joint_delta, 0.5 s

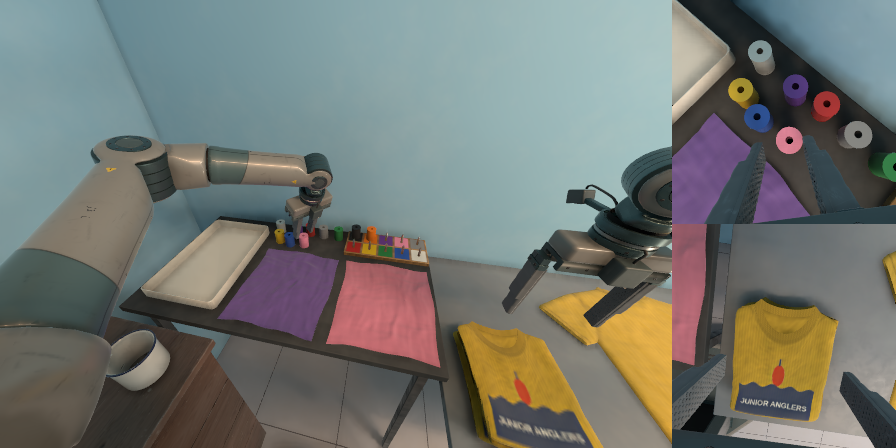R joints 104 64 -87 127 -75 98 -116, 457 -324 1008, 0 0 -100, 1 -100 0, 128. L joints 102 32 -107 95 -101 87 -67, 700 241 925, 24 29 -93, 77 -64 0, 43. Torso joints 640. Base. Head 11 36. Camera 142 16 1381, 79 16 -58, 20 -98 0

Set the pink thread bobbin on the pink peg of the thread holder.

L468487490475477478509500 B500500500
